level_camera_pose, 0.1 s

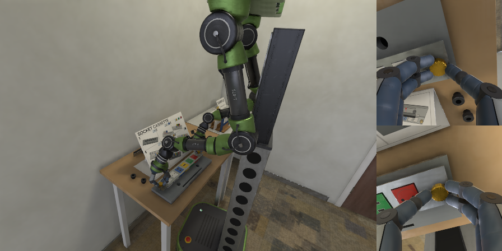R 114 699 991, 3 100 3, 73 -4 69, 18, tips 0 -19 145, 12 16 146, -12 16 146. L -103 701 684, 3 100 2, -84 3 -53, 15, tips 0 17 144, 12 -15 146, -12 -15 146. Base. Camera 1568, 3 46 89, 100 -6 0
R529675498503600503573496569018t500500500i500500500m500500500 L474675421503600502416503447015t500500500i500500500m500500500 B500500500

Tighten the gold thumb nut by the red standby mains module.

R529675497502600503530496595022t500500499i500503500m500503500 L475675420502600502424503435001t500499500i500501500
